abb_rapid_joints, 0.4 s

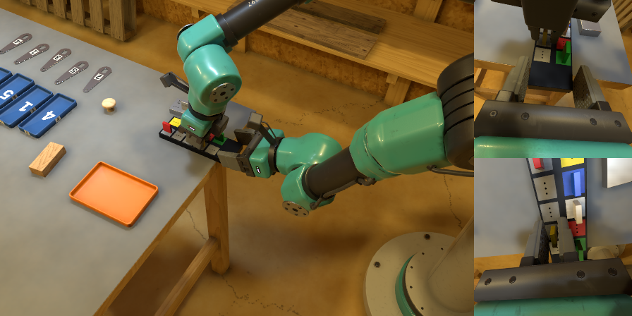R joints -12 68 51 145 -58 56, 804 -11 858, 22 -13 -97, -47 -88 1, 16. L joints -1 58 103 156 44 -11, 729 11 849, 83 -44 -34, -47 -88 0, 60. Camera 711 621 1545, 1 -64 -77, -100 -1 0
T_ROB_R: MoveAbsJ [-12.2,68.3,51.2,144.9,-57.9,56.0], vmax, fine, tool0;
T_ROB_R: g_MoveTo 16.3;
T_ROB_L: MoveAbsJ [-1.1,57.8,102.5,155.8,43.6,-11.1], vmax, fine, tool0;
T_ROB_L: g_MoveTo 59.8;

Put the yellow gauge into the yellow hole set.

T_ROB_R: MoveAbsJ [-12.1,68.4,51.4,144.8,-57.5,56.2], vmax, fine, tool0;
T_ROB_R: g_MoveTo 0.3;
T_ROB_L: MoveAbsJ [-1.1,57.7,102.5,155.8,43.5,-11.1], vmax, fine, tool0;
T_ROB_L: g_MoveTo 48.0;
